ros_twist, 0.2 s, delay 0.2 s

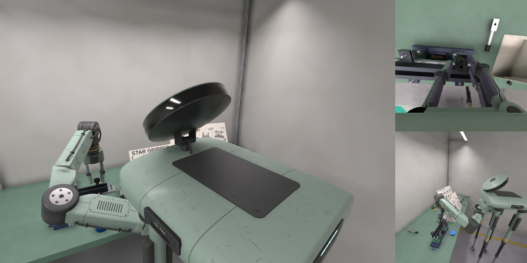R 669 120 1025, 0 0 -100, -18 -98 0, 37. Base. Camera -287 359 1580, 69 -64 -33, -67 -74 3

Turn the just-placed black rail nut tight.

twist: {linear: {x: 0.000, y: 0.001, z: -0.002}, angular: {x: 0.00, y: 0.00, z: 2.17}}
gripper: {position: 0.037}
cmd_vel: {linear: {x: 0.000, y: 0.000}, angular: {z: 0.00}}
